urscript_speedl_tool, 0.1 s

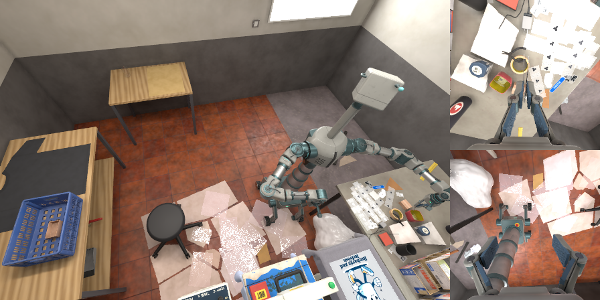R 642 1336 419, 3 100 0, -99 3 -15, 96. L 1447 1325 437, -1 100 1, -60 -1 80, 5. Base. Camera 2041, 4 84 55, 100 -5 0

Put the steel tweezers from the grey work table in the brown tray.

speedl(in_tool([-0.001, -0.005, -0.001, 0.00, 0.00, 0.00]), a=5) # right
rq_move(1) # right
speedl(in_tool([-0.004, -0.003, 0.002, 0.00, 0.00, 0.00]), a=5) # left
rq_move(255) # left
set_base([0.005, -0.062, -0.06])
